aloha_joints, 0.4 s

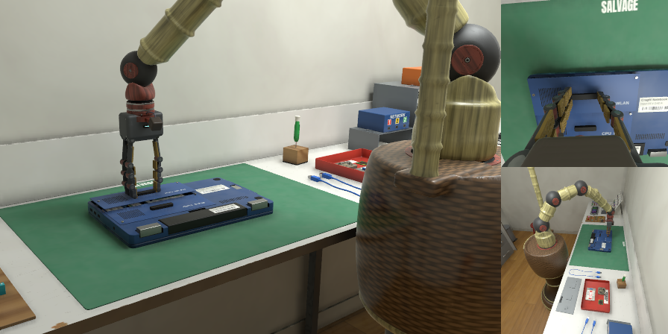R joints -36 38 31 66 0 45 38, 590 401 60, 0 -1 -100, -3 -100 1, 54. Torso joints 260. Base. Camera -498 965 448, 74 -61 -27, -63 -78 2
[-0.622, 0.671, 0.535, 1.153, -0.005, 0.785, 0.659, 0.41, 0.260, 0.000, 0.000, 0.000]

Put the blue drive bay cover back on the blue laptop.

[-0.622, 0.676, 0.534, 1.149, -0.006, 0.785, 0.671, 0.30, 0.260, 0.000, 0.000, 0.000]
